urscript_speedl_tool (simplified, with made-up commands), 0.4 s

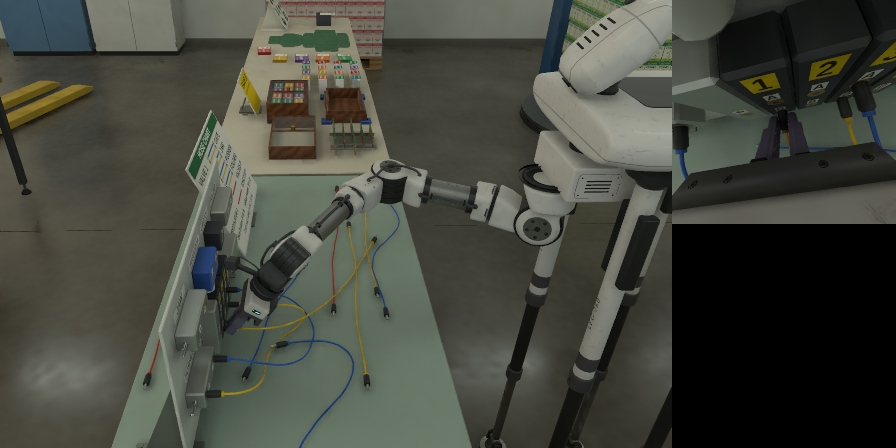R -218 836 909, -59 81 -2, -4 0 100, 13. Base. Camera 939, 1 53 85, 100 -1 0

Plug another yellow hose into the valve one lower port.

speedl(in_tool([0.003, 0.001, 0.000, 0.00, 0.01, 0.00]), a=5)
rq_move(198)
set_base([-0.001, 0.000, 0.000])
